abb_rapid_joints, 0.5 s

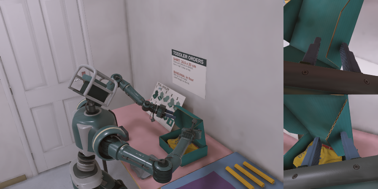R joints 79 65 -84 103 -87 17 -8, 594 -209 222, 72 61 -34, 64 -76 0, 41. L joints 116 28 -130 107 0 -27 -60, 588 15 221, 74 -57 -34, 61 80 -1, 41. Torso joints 357. Base. Camera -196 -1232 1055, 37 84 -41, 90 -43 -8
T_ROB_R: MoveAbsJ [79.2,65.4,-83.7,103.2,-87.1,17.5,-8.4], vmax, fine, tool0;
T_ROB_R: g_MoveTo 40.5;
T_ROB_L: MoveAbsJ [116.0,28.2,-130.5,106.7,-0.3,-27.5,-60.0], vmax, fine, tool0;
T_ROB_L: g_MoveTo 40.6;
Set_torso [357.2];
Set_base [0.0,0.0,0.0];

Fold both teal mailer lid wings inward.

T_ROB_R: MoveAbsJ [75.9,67.3,-81.7,104.8,-79.5,17.2,-18.0], vmax, fine, tool0;
T_ROB_R: g_MoveTo 40.1;
T_ROB_L: MoveAbsJ [114.9,29.7,-130.3,109.3,-2.7,-28.0,-60.5], vmax, fine, tool0;
T_ROB_L: g_MoveTo 40.2;
Set_base [-0.1,0.2,0.0];
